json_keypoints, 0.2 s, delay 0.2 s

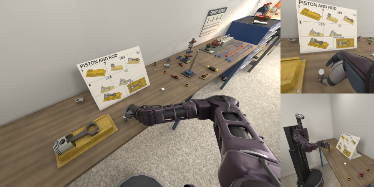R 454 22 62, 5 56 -83, 100 -10 0, 21, tips 13 16 105, 13 63 105, 5 37 63, -8 34 56, -18 33 50. Base. Camera 130 -12 568, 68 -9 -72, -13 -99 0
{"arm": {"points": [447.8, -45.2, 161.9, 433.6, 23.6, 62.6, 474.6, 19.5, 62.4], "thumb": [12.7, 15.7, 104.9], "index": [12.9, 62.6, 105.5], "middle": [5.3, 36.6, 62.7], "ring": [-8.3, 33.6, 55.9], "little": [-18.0, 32.9, 50.3]}, "base": [0.0, 0.0, 0.000]}

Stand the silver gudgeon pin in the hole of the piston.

{"arm": {"points": [449.4, -35.2, 145.0, 435.1, 33.7, 45.6, 476.2, 29.6, 45.5], "thumb": [12.9, 15.4, 105.0], "index": [12.9, 62.7, 105.5], "middle": [5.3, 36.6, 62.8], "ring": [-8.3, 33.6, 56.1], "little": [-17.9, 32.9, 50.4]}}
